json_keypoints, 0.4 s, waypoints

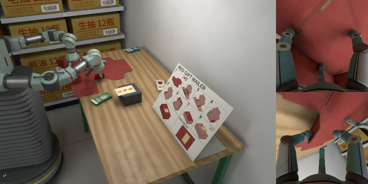R 661 53 74, 8 66 -75, -22 74 63, 66, tips 0 -41 147, 36 20 147, -35 20 147. L 484 192 14, 0 -1 -100, 100 8 0, 142, tips 0 83 146, 76 -39 145, -71 -42 147. Base. Camera 680 -1291 828, 15 80 -58, 98 -18 0
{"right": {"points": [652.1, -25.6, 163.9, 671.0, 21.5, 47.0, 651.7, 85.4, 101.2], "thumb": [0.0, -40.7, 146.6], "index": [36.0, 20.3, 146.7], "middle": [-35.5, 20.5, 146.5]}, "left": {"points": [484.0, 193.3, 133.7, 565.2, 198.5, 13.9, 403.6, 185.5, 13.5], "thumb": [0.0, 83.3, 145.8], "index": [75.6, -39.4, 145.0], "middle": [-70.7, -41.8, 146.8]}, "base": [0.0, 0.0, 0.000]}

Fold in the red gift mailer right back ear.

{"right": {"points": [639.6, 11.1, 174.0, 659.4, 53.5, 56.6, 646.0, 115.8, 103.6], "thumb": [0.0, -39.5, 146.8], "index": [31.0, 18.3, 146.7], "middle": [-31.5, 18.5, 146.5]}, "left": {"points": [484.7, 193.8, 119.5, 563.2, 199.4, 0.0, 407.5, 187.9, -0.9], "thumb": [0.0, 79.3, 147.8], "index": [58.1, -32.1, 151.1], "middle": [-63.1, -37.0, 149.0]}}
